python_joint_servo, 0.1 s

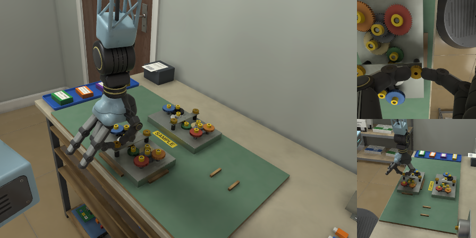R joints 14 39 23 136 -66 15 -95, 492 52 80, 1 0 -100, -96 27 -1, 16, tips 0 -22 157, 30 116 164, 0 18 159, -30 126 155. Torso joints 556. Camera 47 -420 596, 72 44 -54, 57 -82 10
arm.servo_j([0.239, 0.689, 0.397, 2.376, -1.158, 0.270, -1.653])
arm.gripper.move(0.016)
arm.move_thumb(0.000, -0.022, 0.157)
arm.move_index(0.030, 0.116, 0.164)
arm.move_middle(0.000, 0.018, 0.159)
arm.move_ring(-0.030, 0.126, 0.155)
torso.move(0.556)

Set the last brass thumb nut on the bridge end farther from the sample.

arm.servo_j([0.223, 0.695, 0.379, 2.374, -1.174, 0.259, -1.636])
arm.gripper.move(0.001)
arm.move_thumb(0.000, -0.017, 0.155)
arm.move_index(0.030, 0.117, 0.164)
arm.move_middle(0.000, 0.009, 0.156)
arm.move_ring(-0.030, 0.125, 0.156)
